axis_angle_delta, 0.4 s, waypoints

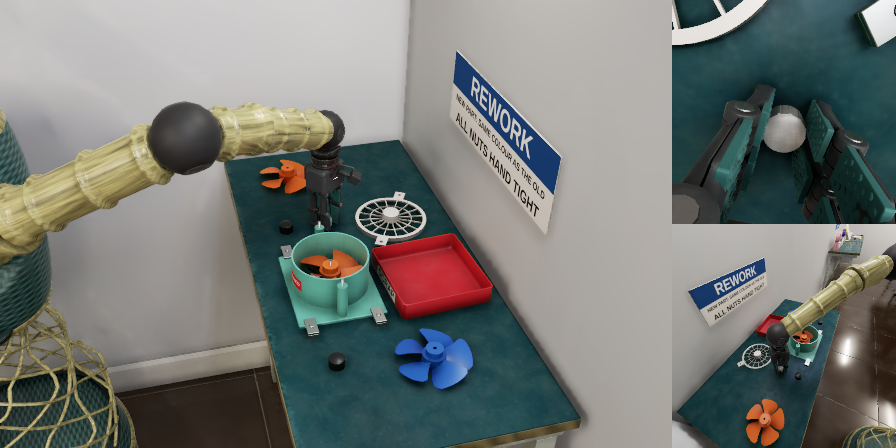R 812 -154 21, 0 0 -100, -84 -54 0, 26. Camera 318 -1510 1025, 29 76 -58, 93 -36 0

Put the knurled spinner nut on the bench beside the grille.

position: 0.0 0.0 0.0; rotation: -0.51 0.67 0.54 0.1; gripper: 4.9
